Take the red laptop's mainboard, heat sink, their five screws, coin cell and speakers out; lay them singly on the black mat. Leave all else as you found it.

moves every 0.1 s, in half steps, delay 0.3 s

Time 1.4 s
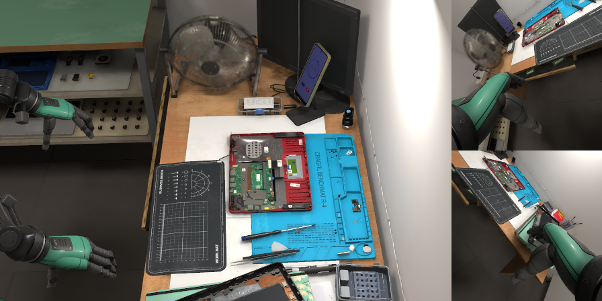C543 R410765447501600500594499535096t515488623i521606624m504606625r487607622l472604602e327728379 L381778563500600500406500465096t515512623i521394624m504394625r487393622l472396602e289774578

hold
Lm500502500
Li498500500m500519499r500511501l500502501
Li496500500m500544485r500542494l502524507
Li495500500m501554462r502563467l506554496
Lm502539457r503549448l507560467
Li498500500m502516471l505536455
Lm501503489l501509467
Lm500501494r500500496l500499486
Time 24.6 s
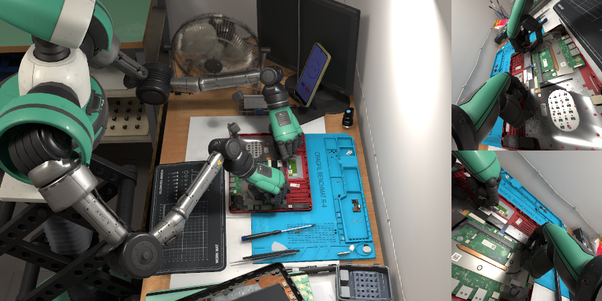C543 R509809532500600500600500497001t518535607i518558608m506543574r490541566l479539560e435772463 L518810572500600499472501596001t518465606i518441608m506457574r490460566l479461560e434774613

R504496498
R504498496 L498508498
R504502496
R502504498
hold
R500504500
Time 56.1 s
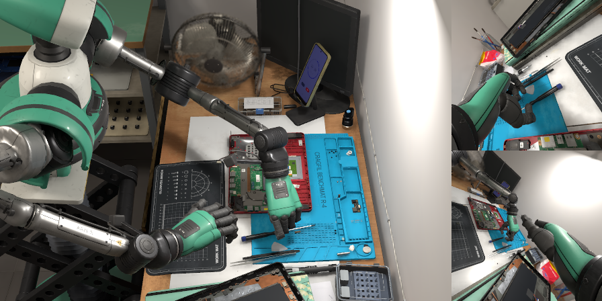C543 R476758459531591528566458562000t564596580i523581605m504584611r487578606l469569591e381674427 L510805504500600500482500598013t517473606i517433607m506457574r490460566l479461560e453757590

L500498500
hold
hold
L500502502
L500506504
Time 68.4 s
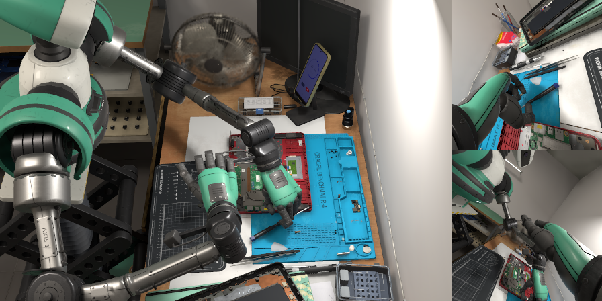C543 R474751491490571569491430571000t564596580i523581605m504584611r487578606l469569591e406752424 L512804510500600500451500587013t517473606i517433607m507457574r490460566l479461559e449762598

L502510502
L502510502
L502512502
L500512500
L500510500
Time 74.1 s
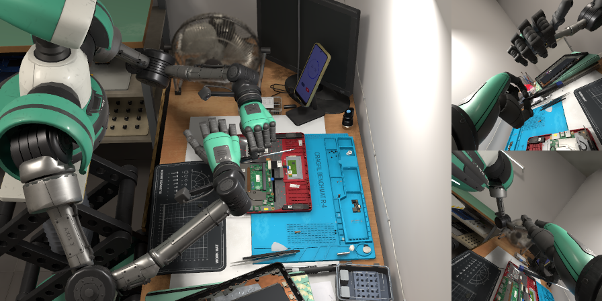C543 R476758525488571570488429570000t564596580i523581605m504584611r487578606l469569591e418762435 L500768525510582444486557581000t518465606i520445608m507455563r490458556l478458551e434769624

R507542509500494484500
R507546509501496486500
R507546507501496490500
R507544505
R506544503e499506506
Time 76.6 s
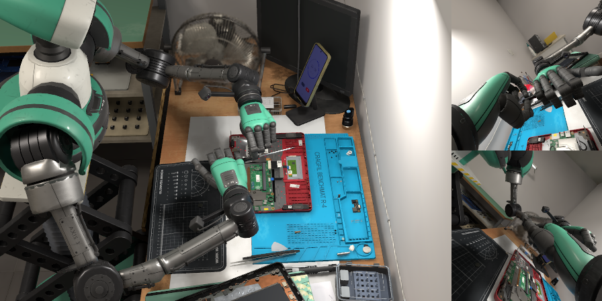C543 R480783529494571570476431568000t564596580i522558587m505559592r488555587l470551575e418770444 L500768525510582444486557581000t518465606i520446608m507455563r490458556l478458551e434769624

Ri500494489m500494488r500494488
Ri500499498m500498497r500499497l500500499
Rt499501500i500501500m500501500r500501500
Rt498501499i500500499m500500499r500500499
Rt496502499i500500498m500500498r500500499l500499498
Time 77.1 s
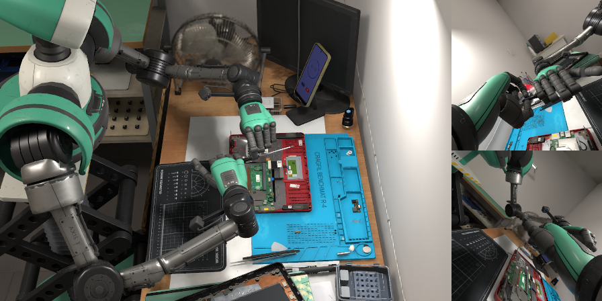C543 R480783529494571570476431568000t564596580i522549572m505550574r488547569l471550574e418770444 L500768525510582444486557581000t518465606i520446608m507455563r490458556l478458551e434769624

Ri500500498m500500497r500500498
Rt495502499i500500497m500500497r500500498l500499498
R498500502t495502499m500500497l500499498
Rt496502499i500500497m500500496r500500497
Rt497501499i500500497m500500496r500500497l500499498
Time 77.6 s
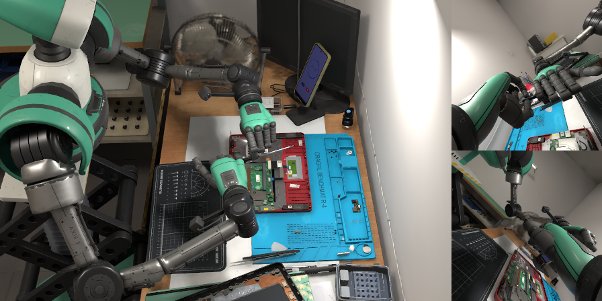C543 R480783529494571570475431568000t560598579i522550570m505551572r488548568l471549572e418770444 L500768525510582444486557581000t518465606i520446608m507455563r490458556l478458551e434769624

R500500502i500500497m500500496r500500497
Ri500500497m500500496r500500497l500499498
R500500502t499500500i501500497r500500497
R498500502i501500497m500500497r500500497l500499498
Ri500501497m500501497r500500497
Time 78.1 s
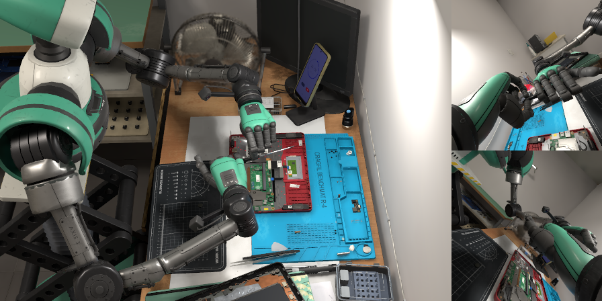C543 R480783530494571570475431568000t555600577i522550565m505550567r488548564l471548569e418770444 L500768525510582444486557581000t518465607i520446608m507455563r490458556l478458551e434769624

Ri500501497m500501497
R500500502m500501497r500501497l500500498 Lt502492496
Ri500501497m500501497
R500500502i500501497m500501497
R498500502m500501497r500501497l500500498
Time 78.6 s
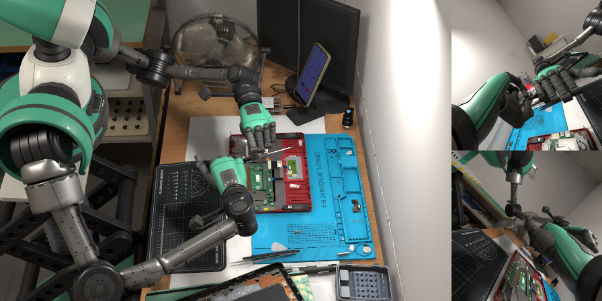C543 R479783530494571570475431568000t554600577i523550562m505549563r488547560l471548567e418770444 L500768525510582443486557581000t518465607i520446608m507455563r490458556l478458551e434769624

Ri500501497m500501497
R498500502i500501497m500501497r500501497
R500500502m500501497l500500499
R500500502i501501497m500501497r499501497
R500500502m500501497l500500499
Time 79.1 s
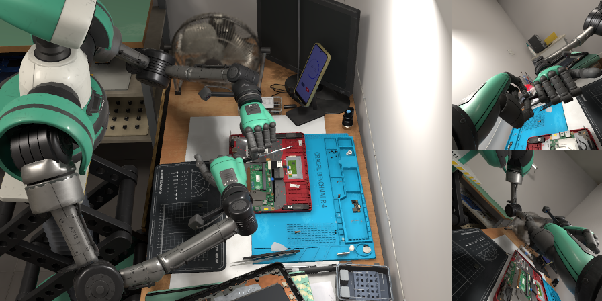C543 R479783531494571570475431568000t554600577i523549560m505548560r488547559l471548564e418770444 L500768525510582443486557581000t518465607i520446608m507455563r490458556l478458551e434769624

Ri500501497m500501497r500501497l500500499
R498500502i500501497m500501497r500501497
R498500502m500501497l500500499
Rm500501497r500501497l500500499
R500500502m500501497l500500499
R500500504m500501497r500501497l500500499
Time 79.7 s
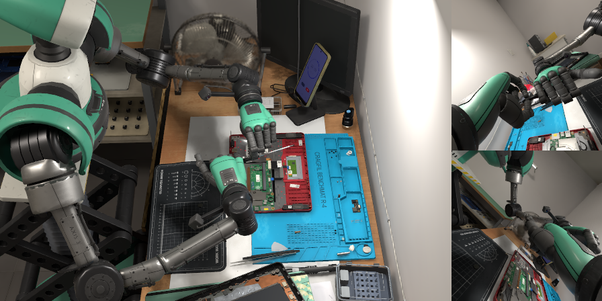C543 R479783531494571570476431568000t554600577i523547556m505546557r488545556l471547563e418770444 L500768525510582443486557581000t518465607i520446608m507455563r490458556l478458551e434769624

Rm500502497l500500499
R498500502r500501497l500500499
Rm500502498l500500499
R498500502r500501497l500500499
Rl500500499
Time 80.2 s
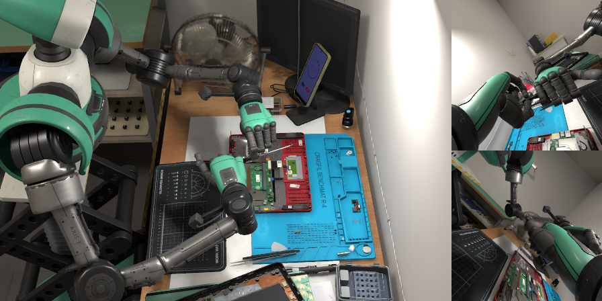C543 R479783532494571570476431568000t554600577i523547556m505545554r488544554l471546561e418771445 L500768525510582443486557581000t518465607i520446607m507455563r490458556l478458551e434769624

Rr499501497l500500499
Rl500500499
Rr500501497l500500499
Rl500500499
Rl500500499 Lt503491496
Rr500501497l500500499 Li500506497
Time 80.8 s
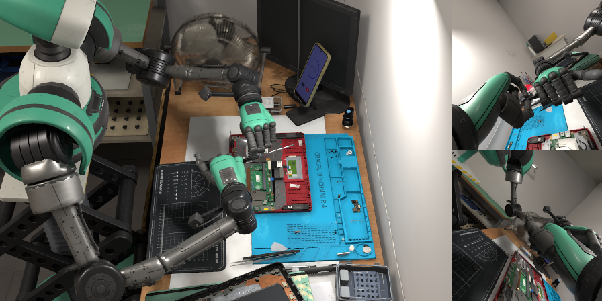C543 R479783532494571570476431568000t554600577i523547556m505544553r487543552l471546560e418771445 L500768525510582443486557581000t518465607i520446607m507455563r490458556l478458551e434769624

Rl500500499
Rl500500499
Rl500500499
Rr500502497
Rl500500499
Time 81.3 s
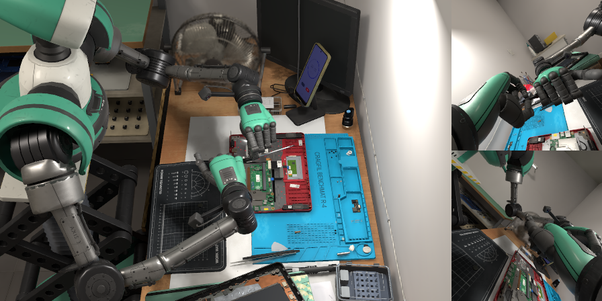C543 R479783532494571570475431568000t554600577i523547556m505544552r488543550l471545559e418771445 L500768525510582443486557581000t519465607i519446608m507455563r490458556l478458551e434769624

hold
Rl500500499
Rl500500499
hold
Rl500500499
Lt501496498i500503498
R500500500500502500500l500500499 Lt500500499i500501500
Lt500501500i500499500
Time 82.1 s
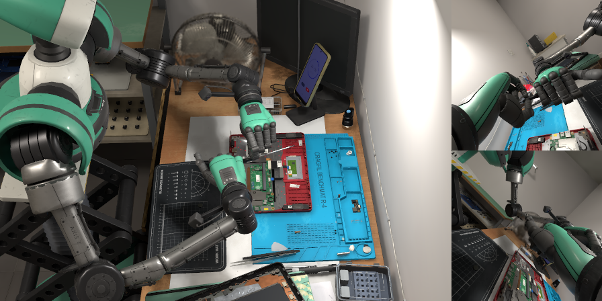C543 R479783532494571570475431568000t554600577i523547556m505544552r488543549l471544557e418771445 L500768525510582443486557581000t519465607i519446608m507455563r490458556l478458551e434769624

Rr499502497l500500499 Lt500502500i500499500
Rl500500499 Lt500503500i500498499
Lt500503500i500497499
Rl500500499 Lt499507500i499490499m500501504r500500503l500501501
Rr500502498l500500499 Lt498509500i498486499m500502507r500501504l500502505
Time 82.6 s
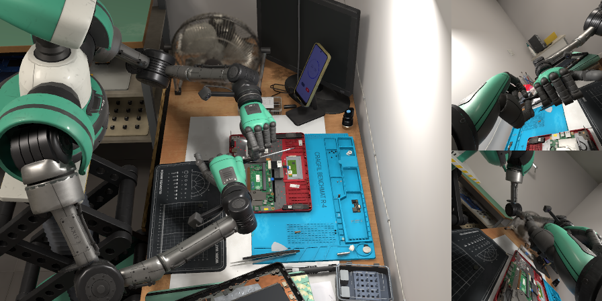C543 R479783532494572570476431569000t554600577i523547556m505544552r487543548l471543556e418771445 L500768525510582443486557581003t519467607i519443609m507455563r490458556l478458551e434769624

R500498500l500500499 Lt498505500i498489500m500502507r500503504l500501504
Rl500500499 Li499497500m499500506r500501505
Rl500500499 Li500501500m499499504r500501504l500500502
Rl500500499 Lm500499503r500499503
Rl500500499 Li500501500r500500502
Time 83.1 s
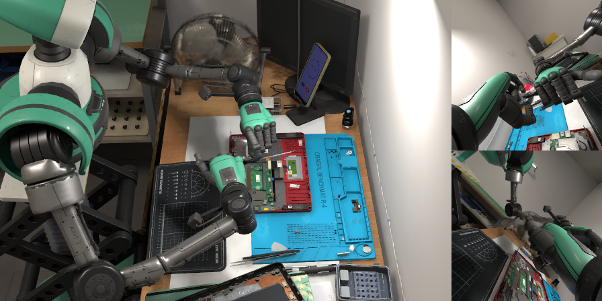C543 R479783532494571570476431568000t554600577i523547556m505544552r487542547l471542555e418771445 L500768525510582444486557581017t517475607i517429608m506457571r490460561l478460555e434769624

Lm500500501r500500502l501500502
Rl500500499
L500496502
Rl500500499 L500494504l500501501
L503488510
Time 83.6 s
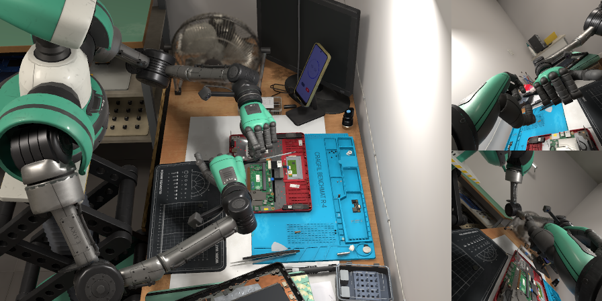C543 R479783532494571570476431568000t554600577i523547556m505544552r487542547l472541554e418771445 L500768525510582444486557581016t517475607i517431608m506457574r490460566l479460558e434769624

Rl499500499 L505480514
L508474517506500501500
Rl500500499 L508470519514500503500
L510468517525498506500
Rl500501499 L512466515535498507500
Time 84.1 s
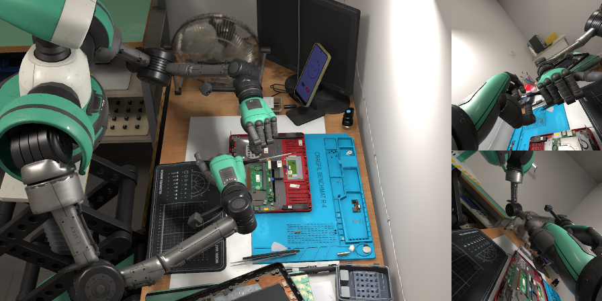C543 R479783532494571570476431568000t554600577i523547556m505544553r487542547l471541553e418771445 L501764528510583445486556582016t517475607i517431608m506457574r490460566l478461559e436767626

L513466513541498508500
Rl500500499 L513466513545498510500
Rl500501499 L511470511545498510500
L511472511543498508500
Rl500501499 L509476509537498506500
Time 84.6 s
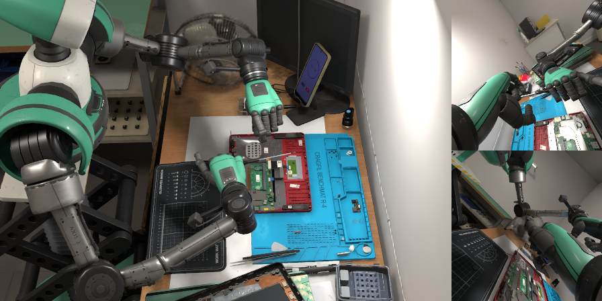C543 R479783532494571570476431568000t554600577i523547556m505544553r487542547l471541552e418771445 L504757533505596472482528594016t517475607i517431608m506457574r490460566l478461559e448754625

L507482505526498503500
L502488504514498503500
Rl500501499
L500498502502500500500
L500500500
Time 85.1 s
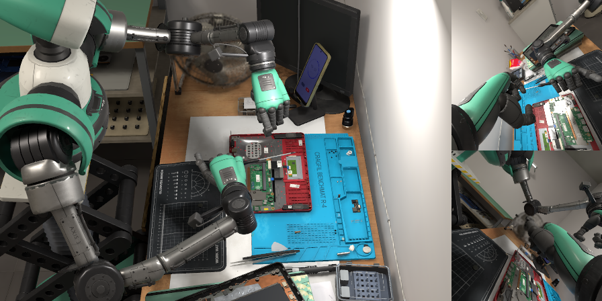C543 R479783532494571570476431568000t554600577i523547556m505544553r487542547l471542551e418771445 L506752536500600499479501598016t517475607i517431608m506457574r490460566l478461559e457742620

hold
Rl499500499 Le497508494
Le493532473
Le489550453
Rl500501499 L498502498e488556441
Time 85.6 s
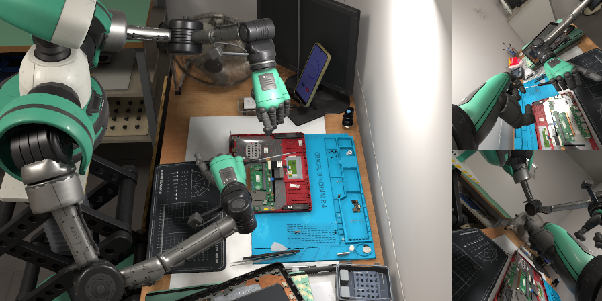C543 R479783532494571570476431568000t554600577i523547556m505544553r487542547l471542550e418771445 L506752536500600500479500598016t517475607i517431608m506457574r490460566l478461559e458742619

Le485550435
Le483546431
Rl500501499 L500500500e483536429
Le487524451
hold
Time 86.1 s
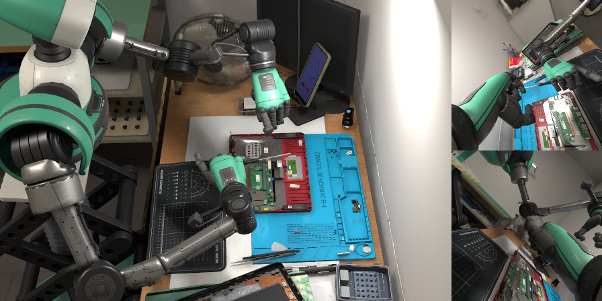C543 R479783532494571570476431568000t554600577i523547556m505544553r487542547l471541549e418771445 L506752536500600500479500598016t517475607i517431608m506457574r490460566l478461559e454755605

hold
hold
Rl500501499 L501508508t500497499i500503500e500500516
L504522516t501491499i501509500e498502536
L509542529500498500500t500497500i500501500e492504557
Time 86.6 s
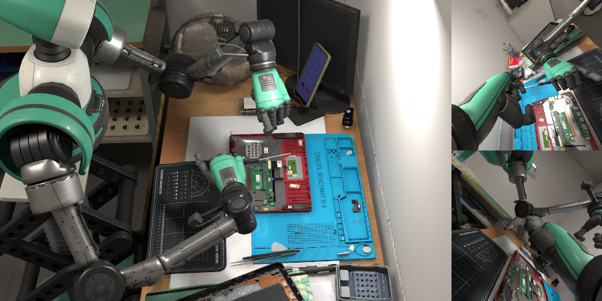C543 R479783532494571570476431568000t554600577i523547556m505544553r487542547l471542549e418771445 L506752536500600500480500598016t517475607i517431608m506457574r490460566l478461559e453758598

L514558541t500497499i500502499m500500498r500500499l501500499e485504572
R500492502499500508500 L517570551500498500500t500501500i500504500m500499500r500500501l501500500e479508572
R500484504498500516500 L518576555500498500500t500499500m500500501
R501470506495498531500 L517578553500496500500t500498500i500505500l500500501
R501458508492498541500 L517578553t500496500
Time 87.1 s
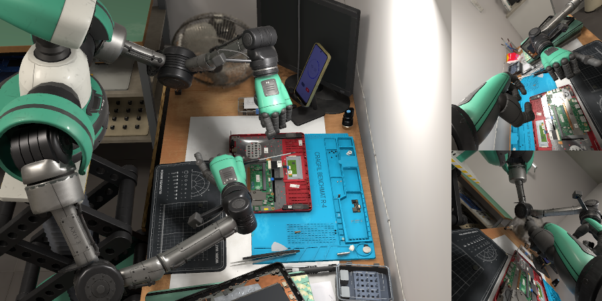C543 R479783532493571570477431569000t554600577i523547556m505544553r487542547l471542549e418770445 L508764544500600500478500598007t517469606i518437607m506456573r490460566l479461559e450758612

R501450510491498551500 L518578555500496500500r500500499
R501448512489498555500 L518578555t500500499i500502499m500500499
R501448512490498557500 L518578555t501497498i501505498m500500497r500500497l500499498
R501448512490500557500e532480501 L516578555500498500500t500501500i500501500m500499500r499500500l500499500
R501448512490500557500 L515576551500496500500t500498500i500502500m500499500r500500499l500500499
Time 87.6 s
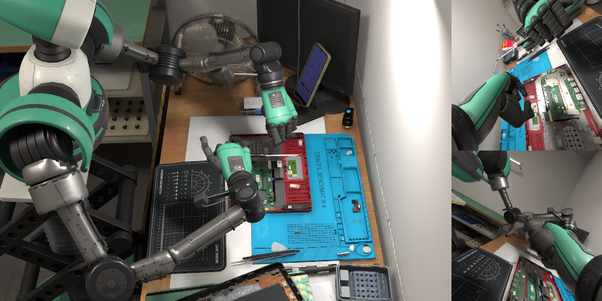C543 R478774534469569566499431572000t554600577i523547556m505544553r487542547l471542549e424768445 L512782556500600500476500597002t517466606i518441608m506457574r490460566l479461560e444763619

R501448510490500557500 L515570547t500500501i500497501m500500502r500500501l500501501
R499450512492500557500 L512560535i500498501
R499450512492500557500 L508546523500498498500t500500501r500500501
R497450512490498557500 L503530510
R497450510490498557500 L500518504
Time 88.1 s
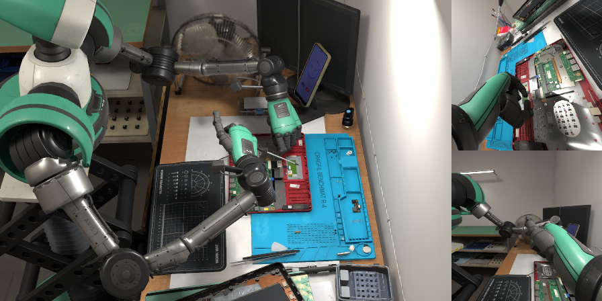C543 R477758537435548559533447578000t554600577i523547556m505544553r487542547l471542549e433764447 L517802570500600500474500597001t518465606i519442608m506457574r490460565l478461559e437767624

R497452510490498557500e511486493
R497452510490500557500e507484491
R497454510491500553500e505486491
R495458509493500549500
R495470507494500537500
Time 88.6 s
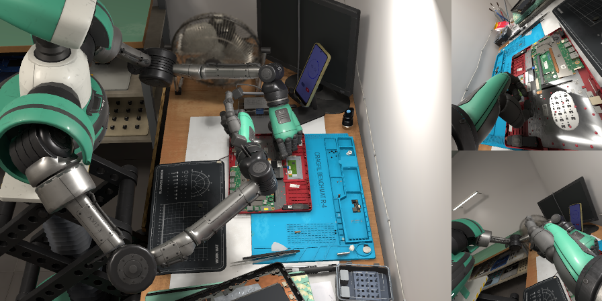C543 R476745540418515556552477582000t554600577i523547556m505544553r487542547l471542549e436761446 L517807571500600500473500596001t518465606i519441608m506457574r490460566l478461560e436768624

R498478504494500525500
R500488502497500512500
hold
hold
hold
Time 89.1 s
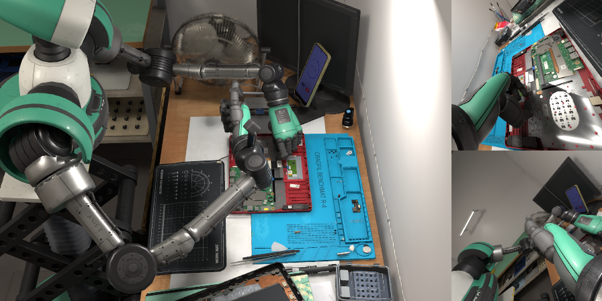C543 R476737542417494556556497583000t554600577i523547556m505544553r487542547l471542549e436759445 L517807571500600500473500596001t518465606i519441608m506457574r490460566l478461560e436768624

hold
R498500500
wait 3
L498502500
L498504500
L496506502
R498498500 L498508502
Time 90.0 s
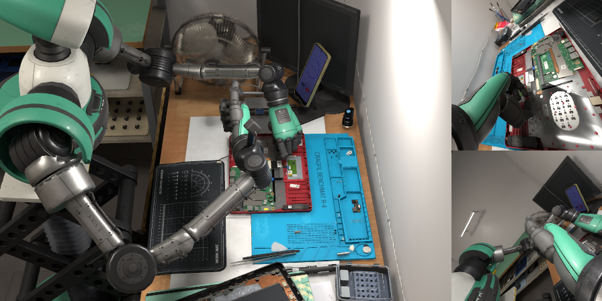C543 R476737542417494556556497583000t554600577i523547556m505544553r487542547l471542549e436759445 L517807571500600500473500596001t518465606i519441608m506457574r490460566l478461560e436768624

L498508502
L498506500
L498504500
R500500500 L500504500
L500504500
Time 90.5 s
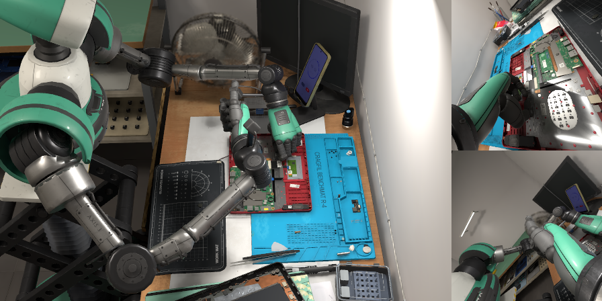C543 R475737542417494556556497583000t554600577i523547556m505544553r487542547l471542549e436759445 L517809571500600499473501596001t518465606i519441608m506457574r490460566l478461560e435769624

L500504500
L500504500
L500500500
hold
Li499499500
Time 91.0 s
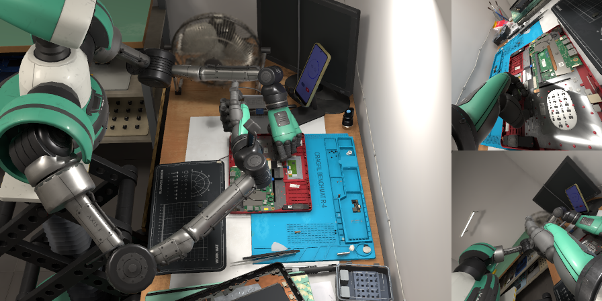C543 R475737542417494556556497583000t554600577i523547556m505544553r487542547l471542549e436759445 L517809571500600499473501596001t518465606i519442608m506457574r490460566l478461560e435769624

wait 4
L498502500
L498506500
L500508500
L500510500i500500501
L498510500
hold
hold
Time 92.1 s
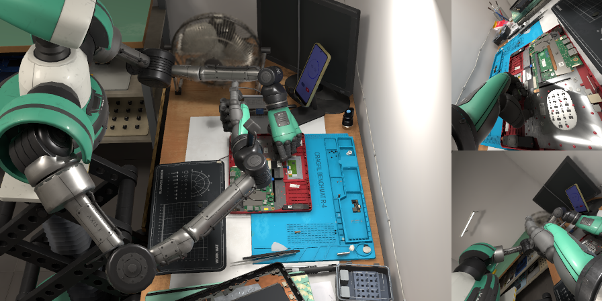C543 R475737542417494556556497583000t554600577i523547556m505544553r487542547l471542549e436759445 L517810571501600499473501596001t518465607i518442607m506457574r490460566l478461560e435769624

R505508508
R508516517 L498512500
R513528531
R518538540
R519544546 Li499498502
R519544548
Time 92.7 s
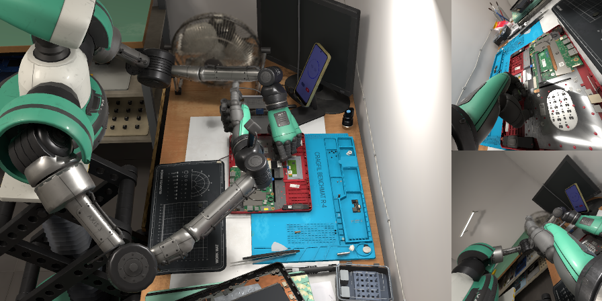C543 R476738543417494555556497583000t554600577i523547556m505544553r487542547l471542549e437760446 L517810571501600499473502596000t518465607i518442607m506457574r490460566l478461560e435769624

R519544546 L498510502
R519542544
R516534535 Li499498502
R511524525
R507512513
